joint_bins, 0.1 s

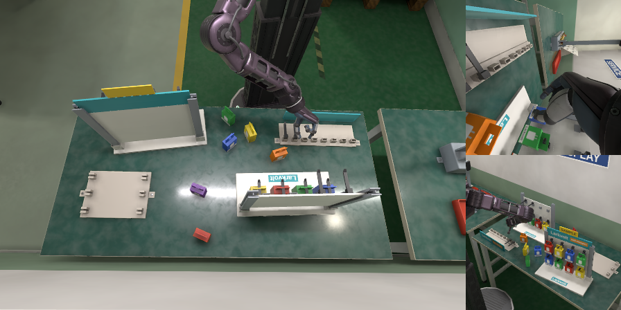R joints 53 44 -109 101 -29 -30 44, 454 -91 157, 66 -11 -75, 20 98 2, 14, tips 13 21 104, 13 58 105, 6 37 62, -8 34 55, -18 33 51. Torso joints 823. Base. Camera 746 -446 920, -33 11 -94, 20 98 4

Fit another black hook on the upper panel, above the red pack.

116 123 128 122 114 120 134 44 128 128 128 128 128 128 128 128 128 128 128 128 128 128 128 128 128 128 128
